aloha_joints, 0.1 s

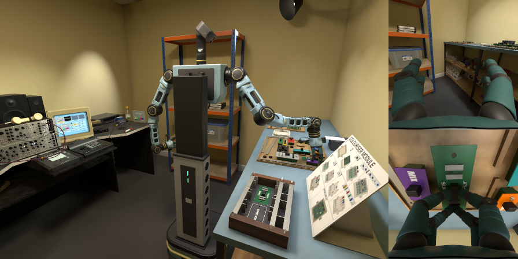R joints -17 32 53 69 24 -73 -53, 182 -712 887, 0 -26 -97, 100 0 0, 8, tips 18 -10 130, 19 14 131, -19 5 130, -19 -5 130. L joints -9 36 -79 40 48 95 88, 205 260 848, 83 -54 10, -55 -84 4, 112, tips 19 66 131, 19 -66 131, -19 -66 131, -19 66 131. Torso joints 878. Base. Camera -1128 -532 1401, 86 43 -28, 44 -90 -2
[-0.160, 0.624, -1.382, 0.702, 0.831, 1.662, 1.530, 1.00, 0.019, 0.066, 0.131, 0.019, -0.066, 0.131, -0.019, -0.066, 0.131, -0.019, 0.066, 0.131, -0.296, 0.551, 0.919, 1.208, 0.415, -1.276, -0.933, 0.07, 0.018, -0.010, 0.130, 0.019, 0.014, 0.131, -0.019, 0.005, 0.130, -0.019, -0.005, 0.130, 0.878, 0.000, 0.000, 0.000]

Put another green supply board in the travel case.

[-0.160, 0.623, -1.382, 0.701, 0.831, 1.663, 1.531, 1.00, 0.019, 0.066, 0.131, 0.019, -0.066, 0.131, -0.019, -0.066, 0.131, -0.019, 0.066, 0.131, -0.329, 0.559, 0.955, 1.305, 0.433, -1.365, -0.921, 0.00, 0.018, 0.001, 0.126, 0.019, -0.004, 0.123, -0.019, -0.010, 0.121, -0.019, 0.011, 0.121, 0.878, 0.000, 0.000, 0.000]
